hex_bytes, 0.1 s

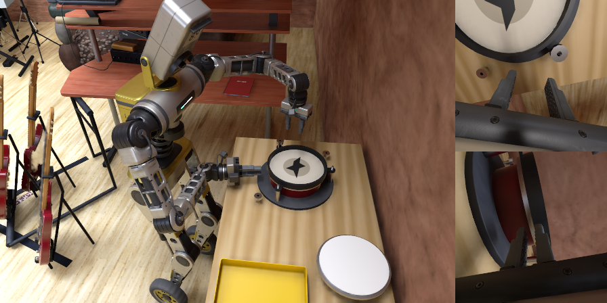R 87 993 1017, 100 0 2, 0 -100 0, 13. L 237 895 1151, 1 100 0, -82 1 57, 44. Base. Camera 1060, -2 66 75, 100 3 0

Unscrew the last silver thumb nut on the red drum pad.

800800800800800800E1988487082E8047FE8C199D800800800
